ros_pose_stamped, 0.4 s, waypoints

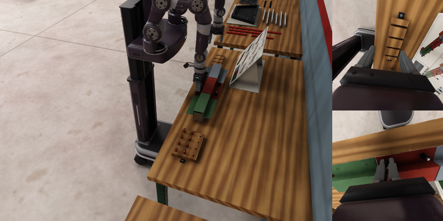R 306 -144 974, 1 0 -100, 0 100 0, 12. L 295 340 1033, -1 0 -100, 100 0 -1, 68. Base. Camera 553 -1271 1855, -28 68 -68, 93 36 -2
right_pose: {position: {x: 0.3063, y: -0.1436, z: 0.9735}, orientation: {x: 0.002, y: 1.000, z: 0.000, w: 0.003}}
right_gripper: {position: 0.0118}
left_pose: {position: {x: 0.2948, y: 0.3403, z: 1.0332}, orientation: {x: -0.708, y: -0.706, z: 0.002, w: 0.002}}
left_gripper: {position: 0.0678}
base: {forward: 0.0000, left: 0.0000, turn_left: 0.000}

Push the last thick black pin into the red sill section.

right_pose: {position: {x: 0.3065, y: -0.1435, z: 0.9705}, orientation: {x: 0.002, y: 1.000, z: 0.001, w: 0.004}}
right_gripper: {position: 0.0000}
left_pose: {position: {x: 0.2948, y: 0.3403, z: 1.0332}, orientation: {x: -0.708, y: -0.706, z: 0.001, w: 0.002}}
